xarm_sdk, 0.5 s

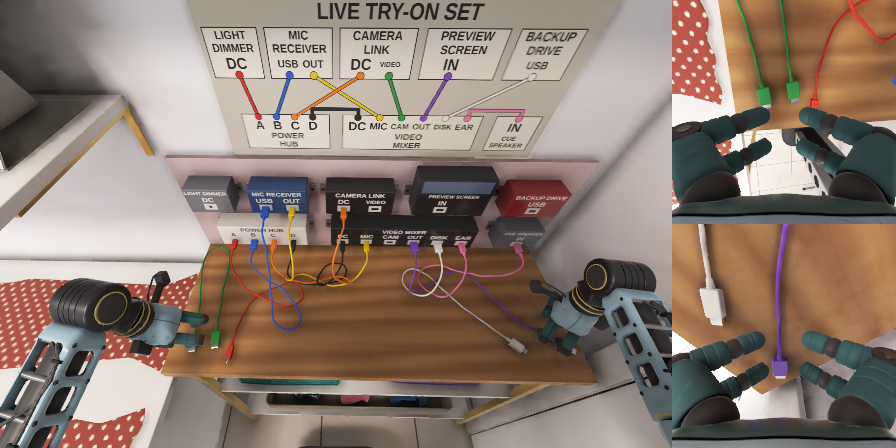R 383 -479 19, -1 -1 -100, 79 -61 0, 31, tips 19 -24 109, 19 23 109, -19 23 110, -19 -23 109. L 348 301 82, 17 -16 -97, -3 -99 16, 24, tips 19 21 110, 19 -20 109, -19 -20 109, -19 20 109. Base. Head 0 49. Camera 130 0 671, 66 0 -75, 0 -100 0
right.set_servo_cartesian([383.0, -479.2, 19.1, -179.8, 0.7, 52.2])
right.set_gripper_position(238)
right.move_thumb(18.6, -23.9, 109.1)
right.move_index(18.6, 23.5, 109.2)
right.move_middle(-18.6, 23.5, 109.5)
right.move_ring(-18.6, -23.4, 108.8)
left.set_servo_cartesian([347.7, 301.3, 82.2, 170.9, -9.7, -0.2])
left.set_gripper_position(186)
left.move_thumb(18.6, 20.6, 109.6)
left.move_index(18.6, -20.1, 109.3)
left.move_middle(-18.6, -20.2, 109.1)
left.move_ring(-18.6, 20.4, 108.8)
base.move(0.0, 0.0, 0.0)
head.move(0.1, 48.6)

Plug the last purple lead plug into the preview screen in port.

right.set_servo_cartesian([371.0, -488.1, 10.5, -180.1, 1.2, 52.3])
right.set_gripper_position(240)
right.move_thumb(18.6, -24.7, 108.8)
right.move_index(18.6, 23.6, 109.3)
right.move_middle(-18.6, 24.2, 108.8)
right.move_ring(-18.6, -23.8, 108.8)
left.set_servo_cartesian([347.8, 301.3, 82.2, 170.9, -9.7, -0.2])
left.move_thumb(18.6, 21.1, 109.0)
left.move_index(18.6, -20.1, 109.4)
left.move_middle(-18.6, -20.0, 109.1)
left.move_ring(-18.6, 20.4, 108.7)
base.move(-0.1, 0.0, 0.0)
